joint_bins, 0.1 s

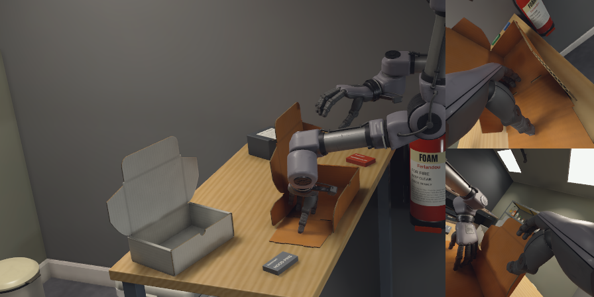R joints -36 -4 129 70 -39 -74, 340 -95 1076, 57 41 -71, 59 40 70, 62, tips 15 9 125, 24 85 126, 5 86 125, -14 86 122, -36 86 109. L joints 4 -6 78 35 -76 -104, 405 118 865, 19 -4 -98, 6 100 -2, 95, tips 11 9 124, 26 -103 124, 5 -99 125, -16 -100 122, -38 -96 106. Torso joints 689. Base. Camera 166 1709 1665, 26 -91 -34, -97 -23 -11

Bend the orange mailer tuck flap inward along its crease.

137 125 124 133 129 125 142 128 135 128 128 124 129 128 125 129 128 128 128 128 127 128 128 128 128 128 128 128 211 128 128 128 128 128 128 128 128 128 128 128 128 128 128 128 128 128 128 128
